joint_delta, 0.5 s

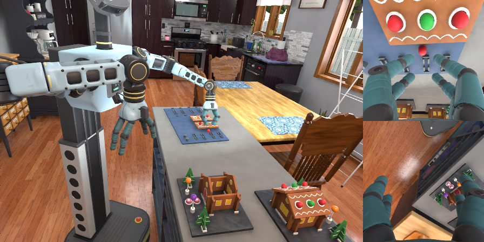R joints -14 102 30 134 -71 93 160, 331 -290 290, 0 0 -100, 36 93 0, 112, tips 19 -66 131, 19 66 131, -19 66 131, -19 -66 131. L joints 44 73 -60 86 -84 63 33, 481 398 70, 16 -30 -94, 88 48 0, 30, tips 19 23 131, 19 -23 131, -19 -23 131, -19 23 131. Torso joints 779. Base. Camera 611 -831 653, -22 87 -43, 96 28 8

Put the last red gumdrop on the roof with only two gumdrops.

Ri500500500m500500500r500500500 L503481497506481496519500t500500500i500500500m500500500r500500500 B500500500
